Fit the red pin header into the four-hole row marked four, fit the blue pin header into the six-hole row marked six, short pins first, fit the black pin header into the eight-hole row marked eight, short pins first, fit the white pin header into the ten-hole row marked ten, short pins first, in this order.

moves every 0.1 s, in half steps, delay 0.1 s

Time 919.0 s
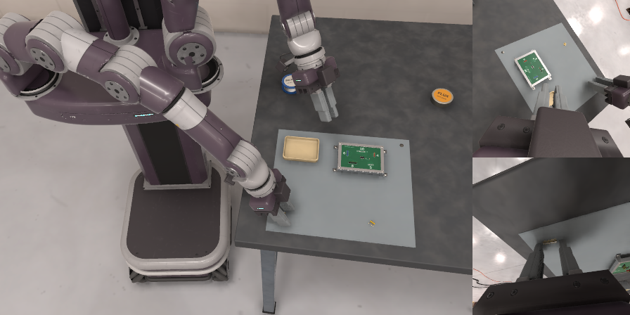C556 R514747373542590488528500596031e438655405 L541712419532580449423490437012e498601445

hold
R498500500500500500497
hold
R498500500500500500497
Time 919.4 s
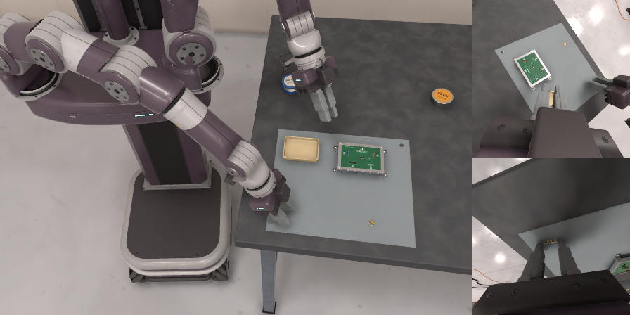C556 R514747373542590488528500596028e438655405 L541712420532580449423490437012e498601445

hold
R498500500500500500497
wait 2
R498500500500500500496
R498500500500500500509
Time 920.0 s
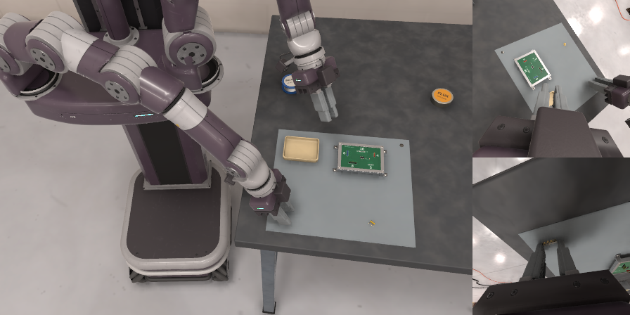C556 R514747373542590488528500596025e438655405 L541712419532580449423490437012e498601445

hold
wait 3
R498492500
R498482500
R500470502504504497500 L497496496498500498500
